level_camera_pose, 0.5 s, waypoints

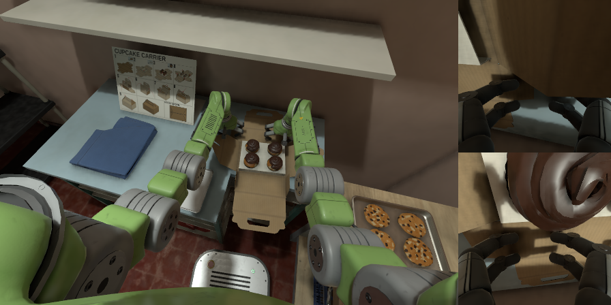R 226 733 560, -10 96 26, -98 -13 12, 45, tips 18 -30 132, 18 31 132, -18 31 132, -18 -31 132. L 6 734 592, 17 96 22, -98 13 16, 47, tips 18 32 132, 18 -31 132, -18 -31 131, -18 31 131. Base. Head 8 57. Camera 742, 0 84 54, 100 0 0
R556683390490596526402487512045t500500500i500500500m500500500r500500500 L502684398517596522402513516047t500500500i500500500m500500500r500500500 B500500500 E500500

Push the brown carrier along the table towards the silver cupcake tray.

R558678390493596526401489513085t501480514i500519515m500519515r500481515 L505678398514596523402511515088t501520514i500481514m500481515r500519515
